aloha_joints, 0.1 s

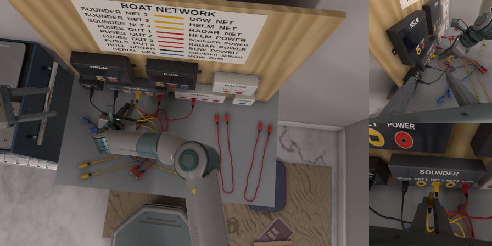R joints 87 -9 -119 78 -130 71 112, 683 136 107, 65 -8 -76, -11 -99 0, 15. L joints 80 72 -89 90 -44 50 -67, 631 380 266, 36 -72 -59, -89 -45 0, 77. Torso joints 827. Base. Camera 394 -110 1271, 21 2 -98, 11 -99 0
[1.391, 1.255, -1.557, 1.572, -0.776, 0.865, -1.164, 0.60, 1.511, -0.161, -2.078, 1.360, -2.269, 1.237, 1.953, 0.12, 0.827, 0.000, 0.000, 0.000]

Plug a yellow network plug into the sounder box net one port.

[1.389, 1.253, -1.558, 1.571, -0.775, 0.862, -1.167, 0.60, 1.474, -0.190, -2.118, 1.280, -2.364, 1.130, 1.903, 0.00, 0.829, 0.000, 0.000, 0.000]
